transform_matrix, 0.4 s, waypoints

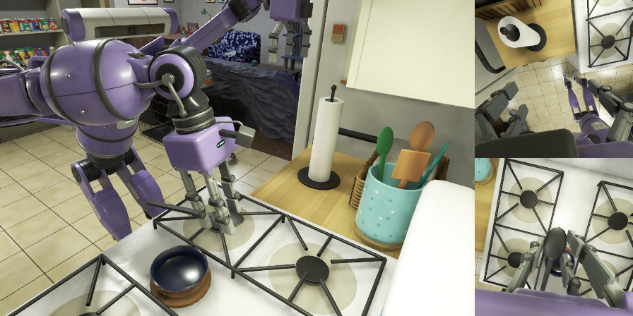R 740 -265 1119, 25 10 -96, 4 -99 -10, 41. L 583 219 1297, 0 0 -100, 0 -100 0, 128. Camera 1001 -586 1453, -52 71 -48, 80 59 1
right matrix: 0.969 0.036 0.245 0.740 0.011 -0.995 0.102 -0.265 0.248 -0.096 -0.964 1.119; gripper: 0.041
left matrix: 1.000 0.001 0.000 0.583 0.001 -1.000 -0.001 0.219 0.000 0.001 -1.000 1.297; gripper: 0.128

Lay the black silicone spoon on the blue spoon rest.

right matrix: 1.000 0.008 0.001 0.707 0.008 -1.000 0.008 -0.303 0.001 -0.008 -1.000 1.033; gripper: 0.032
left matrix: 1.000 0.001 0.000 0.584 0.001 -1.000 -0.001 0.220 0.000 0.001 -1.000 1.297
